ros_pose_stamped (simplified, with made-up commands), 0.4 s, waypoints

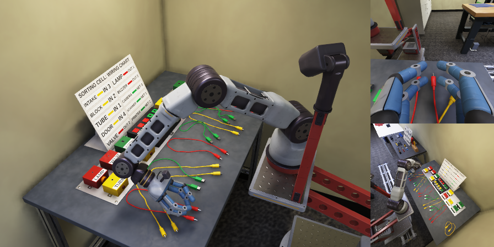R 569 411 71, -87 -7 -49, -8 100 -1, 18, tips 18 -17 147, 18 17 147, -18 17 147, -18 -17 147. Base. Camera 270 1028 930, 35 -72 -60, -91 -42 -2
pose: {position: {x: 0.5686, y: 0.4115, z: 0.0707}, orientation: {x: 0.032, y: -0.863, z: 0.022, w: 0.504}}
gripper: {position: 0.0182}
thumb: {thumb_x: 0.0184, thumb_y: -0.0172, thumb_z: 0.1466}
index: {index_x: 0.0184, index_y: 0.0170, index_z: 0.1466}
middle: {middle_x: -0.0184, middle_y: 0.0170, middle_z: 0.1466}
ring: {ring_x: -0.0184, ring_y: -0.0169, ring_z: 0.1466}
base: {forward: 0.0000, left: 0.0000, turn_left: 0.000}

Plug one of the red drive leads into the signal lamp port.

pose: {position: {x: 0.5650, y: 0.4125, z: 0.0570}, orientation: {x: 0.032, y: -0.863, z: 0.023, w: 0.504}}
gripper: {position: 0.0185}
thumb: {thumb_x: 0.0184, thumb_y: -0.0172, thumb_z: 0.1464}
index: {index_x: 0.0184, index_y: 0.0172, index_z: 0.1467}
middle: {middle_x: -0.0184, middle_y: 0.0172, middle_z: 0.1467}
ring: {ring_x: -0.0184, ring_y: -0.0172, ring_z: 0.1467}
base: {forward: 0.0000, left: -0.0002, turn_left: 0.000}
